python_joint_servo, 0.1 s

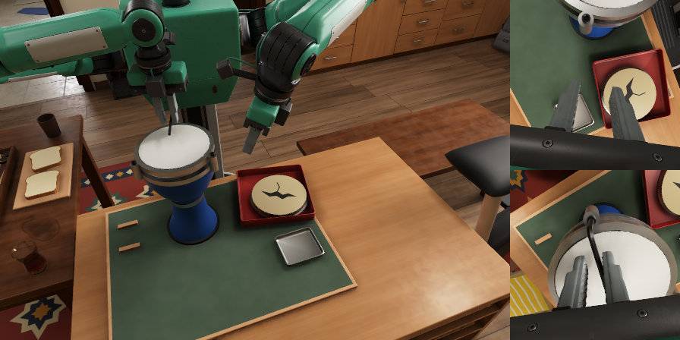R joints 112 30 -84 117 -65 95 -79, 429 -48 320, 0 1 -100, 21 98 1, 17. L joints 130 29 -122 94 -37 74 109, 560 111 316, -17 -30 -94, -88 47 1, 32. Torso joints 564. Base. Camera 1113 7 753, -72 14 -68, 23 97 -4
right.servo_j([1.958, 0.526, -1.470, 2.037, -1.137, 1.655, -1.375])
right.gripper.move(0.017)
left.servo_j([2.275, 0.515, -2.130, 1.639, -0.647, 1.287, 1.901])
left.gripper.move(0.032)
torso.move(0.564)
base.move(0.000, 0.000, 0.000)

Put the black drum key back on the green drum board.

right.servo_j([1.945, 0.533, -1.460, 2.032, -1.131, 1.648, -1.404])
left.servo_j([2.275, 0.514, -2.129, 1.638, -0.646, 1.288, 1.901])
